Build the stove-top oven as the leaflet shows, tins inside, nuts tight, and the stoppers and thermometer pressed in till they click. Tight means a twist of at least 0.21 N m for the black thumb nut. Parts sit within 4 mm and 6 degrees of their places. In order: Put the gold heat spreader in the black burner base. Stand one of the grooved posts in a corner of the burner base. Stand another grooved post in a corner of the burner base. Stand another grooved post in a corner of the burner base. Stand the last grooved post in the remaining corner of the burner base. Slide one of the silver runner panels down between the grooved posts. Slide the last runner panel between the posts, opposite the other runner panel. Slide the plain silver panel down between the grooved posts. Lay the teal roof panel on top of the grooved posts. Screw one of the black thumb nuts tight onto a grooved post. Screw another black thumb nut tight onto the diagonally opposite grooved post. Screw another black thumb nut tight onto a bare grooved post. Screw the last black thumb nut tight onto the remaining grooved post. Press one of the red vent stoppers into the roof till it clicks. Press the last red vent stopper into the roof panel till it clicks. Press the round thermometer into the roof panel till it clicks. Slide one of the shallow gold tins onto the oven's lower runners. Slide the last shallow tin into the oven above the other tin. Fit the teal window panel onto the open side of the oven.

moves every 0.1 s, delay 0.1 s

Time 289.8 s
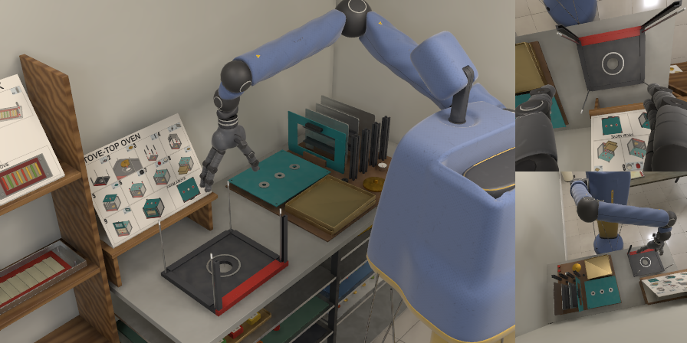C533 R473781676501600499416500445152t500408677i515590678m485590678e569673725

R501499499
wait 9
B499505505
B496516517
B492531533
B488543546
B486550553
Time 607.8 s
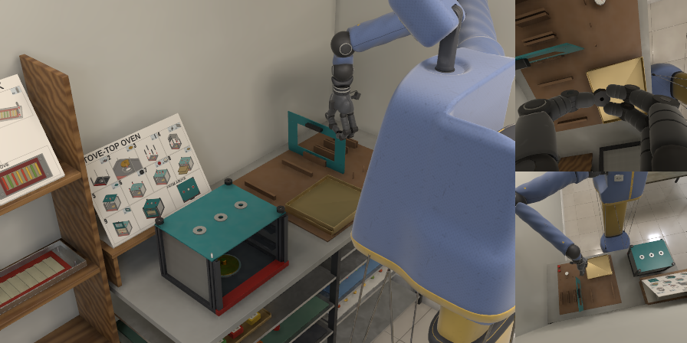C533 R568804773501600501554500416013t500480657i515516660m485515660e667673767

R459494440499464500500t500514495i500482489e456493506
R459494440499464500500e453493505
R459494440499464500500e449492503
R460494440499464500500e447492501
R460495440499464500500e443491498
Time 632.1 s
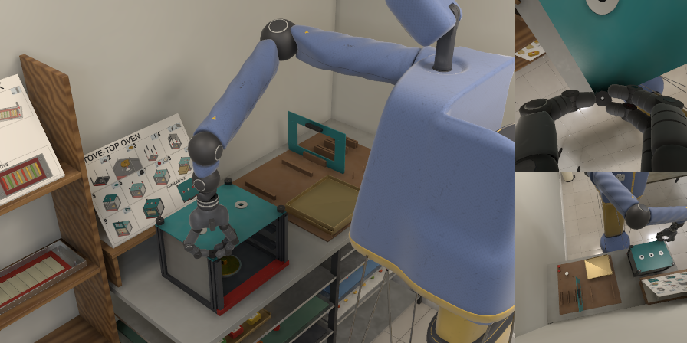C533 R460811615501600499598499519016t500480657i515520660m485519660e515680698

R502499500500552500500
R502499500501552500500
R502499500501552499500e503518504
R502499500500552500500
R502499499500551500500
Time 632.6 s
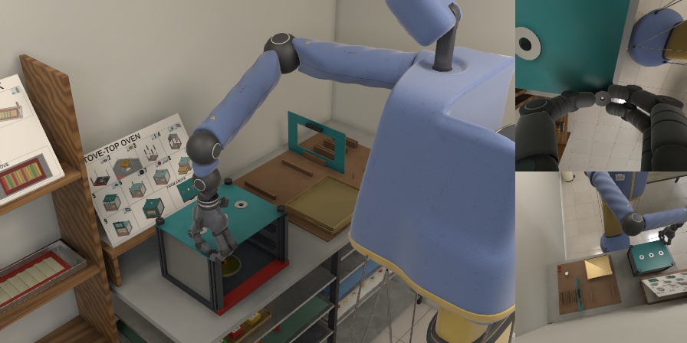C533 R461811615501600499573499432016t500480657i515519660m485518660e516692702

R503499499500551500500
R503498499500551500500e503517503
R503498499500552500500
R503498498500550500500
R503498498500548499500e502512501
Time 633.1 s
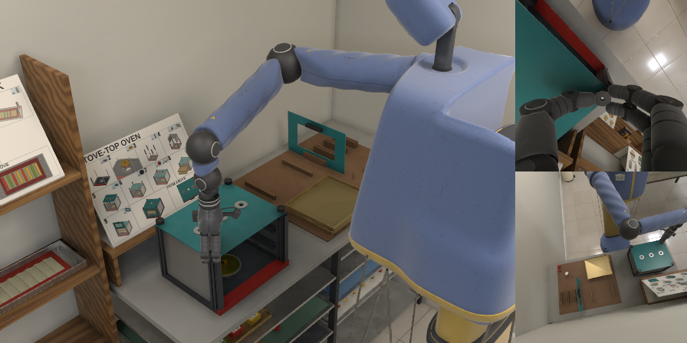C533 R461811615500600499490499401016t500480657i515519660m485518660e518701704

R503498498500546499500e499503498
R503498498500545500500e498495498
R503498497500545500500e498489499
R503498497500547500500
R502498497500549500500
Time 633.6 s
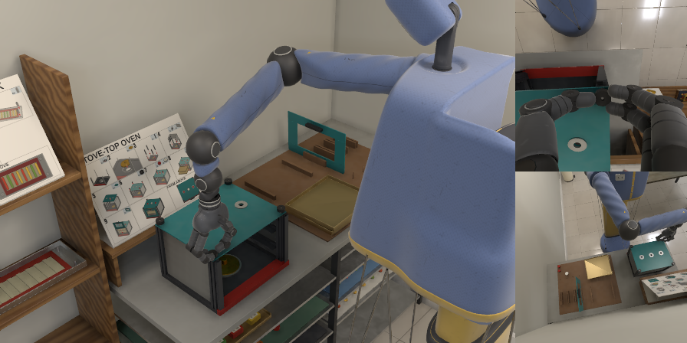C533 R462811615500600499419500441016t500480657i515519660m485518660e518701704

R502498497500548500500t500515492i500485492m500484491e500505499
R502498497500543500500e496480497
R501498497500532500500e494471495
R501498497500516500500
hold
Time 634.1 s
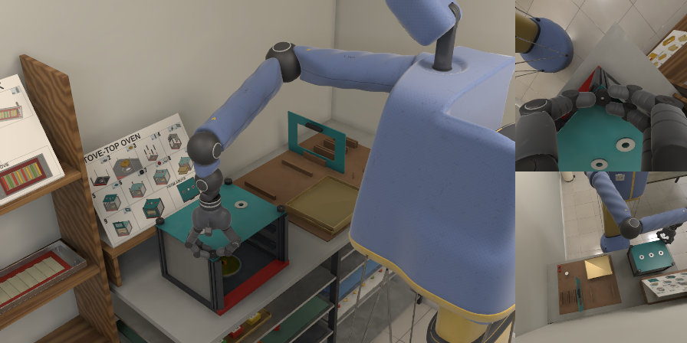C533 R462811615500600500401500515016t500480658i515520660m485519660e517697703

hold
Rt500512493i500488493m500486492e499497499
Rt500505498i500495498m500495498e499492499
R501498498500500500500t500499500i500501500m500501500e498489498
Rt500498500i500502500m500502500e499492499
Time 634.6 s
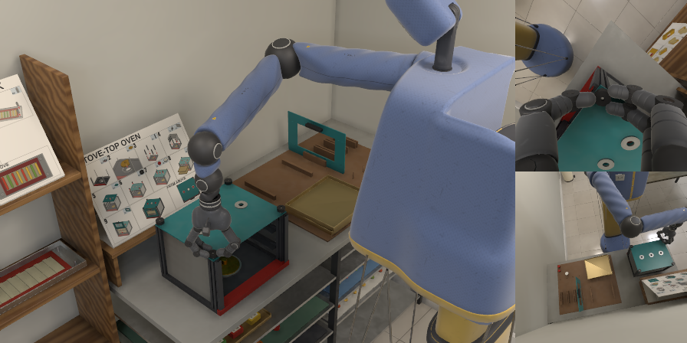C533 R462811615500600500402500519016t500480658i515520660m485519660e517695702

Rt500496500i500504500m500503500
Rt500496500i500504500m500504500
Ri500503500
Ri500501500
hold
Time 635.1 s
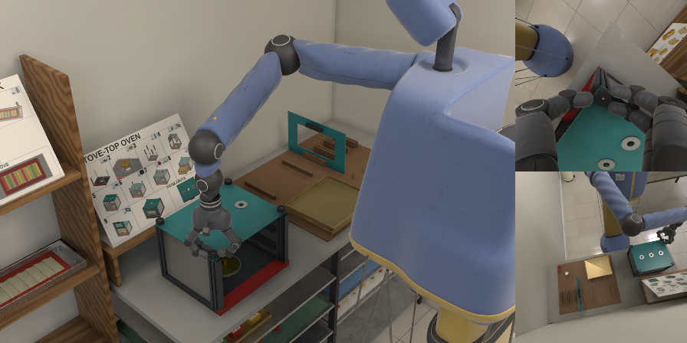C533 R462811614500600499402500519025t500476658i515524660m485523661e517693702

Re499495499
R501498499500498500500t500499501e498489498
R501497499500486500500e498486499
R501497499500471500500
R501498500500459500500
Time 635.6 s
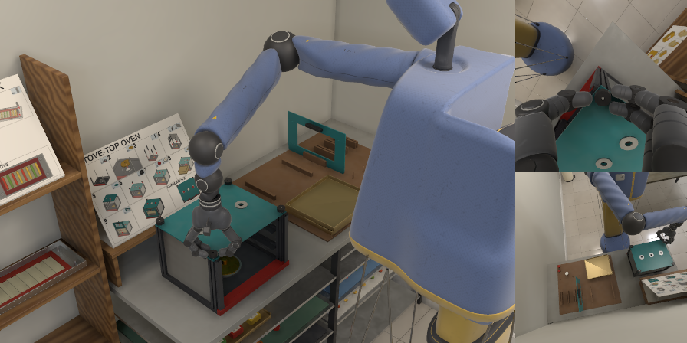C533 R462811614500600499401500512027t500474659i515524660m485524661e516689701

R500498501500452500500e498479495
R501499501500451500500
R500498500500453500500
R500499500500455500500e500491499
R500499500500453500500
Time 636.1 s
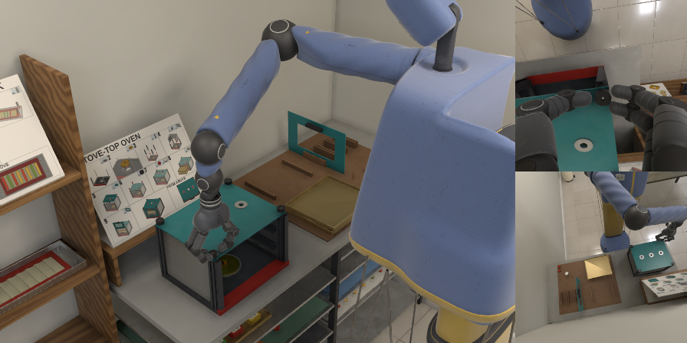C533 R462810615500600499423500436027t500474659i515524660m485524661e515679698

R500499500500450500500
R499498500500449500500
R499499499500449500500e497478489
R499499499500448500500
R499498499500447500500e497476486
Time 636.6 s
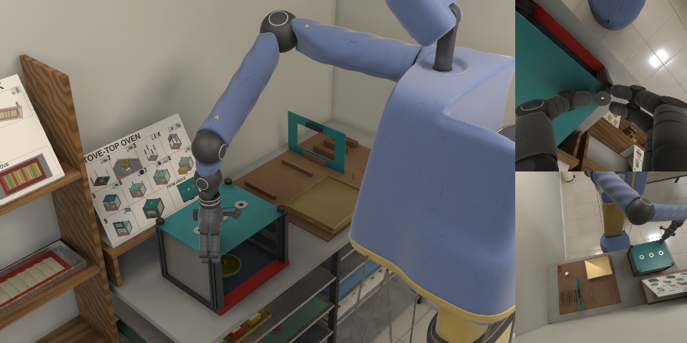C533 R461811615500600499502499400027t500474659i515524660m485524661e514670695

R499499499500447500500
R500499499500446500500e497476483
R500499498499446500500
R500498498499446500500e498474481
R500498498500446500500
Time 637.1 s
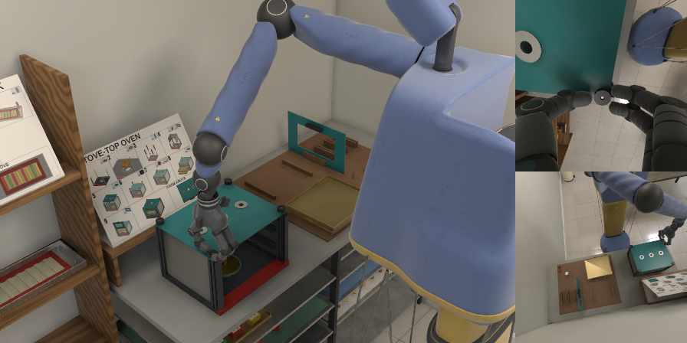C533 R461811615501600499583499445027t500474659i515524660m485524661e512657686

R501498498500446500500
R501499498500447500500e498479478
R501499499499449500500e499485484
R501499498499453501500e500495495
R502499499499456501500e500502502
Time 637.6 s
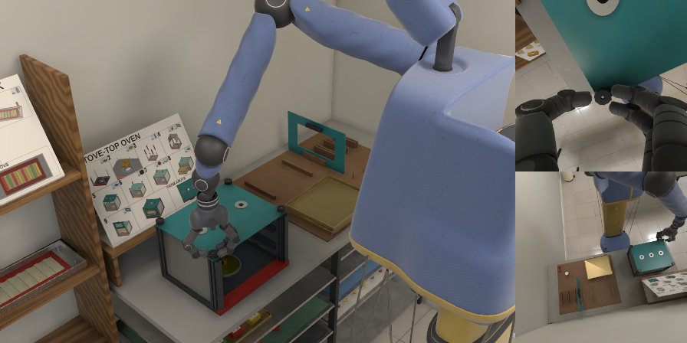C533 R460810614501600499593499537027t500474659i515524660m485524661e511645673

R502498499500458500500e500503503
R501498499500458500500e500503503
R502499498500458500500e500504503
R502499499500458500500e500502502
R502499499500458500500e500503503
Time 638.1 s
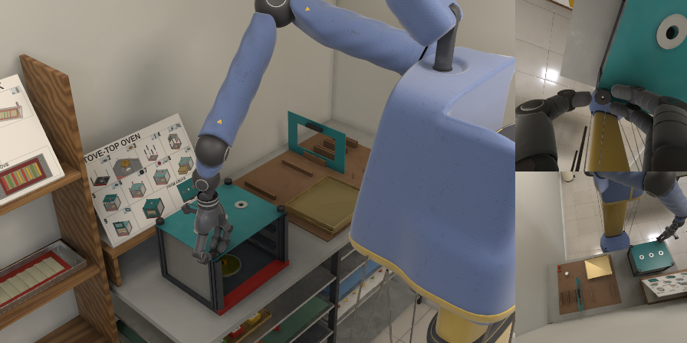C533 R461810614501600499540500592027t500474659i515524660m485524661e511645674

R502499499500458501500e500502502
R502500499500458501500e500503503
R502500500500458500500e499504501
R502500500500458500500e499504501
R502501500500459500500e500510509
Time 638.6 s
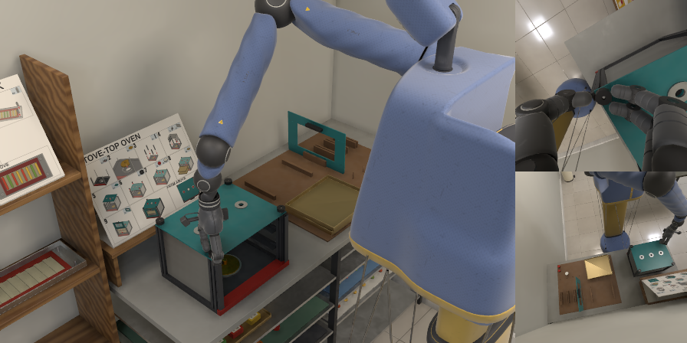C533 R461811614501600499465501594027t500474659i515524660m485524661e511646674

R501501500500467500500e501516517
R501500500500482500500
hold
hold
hold
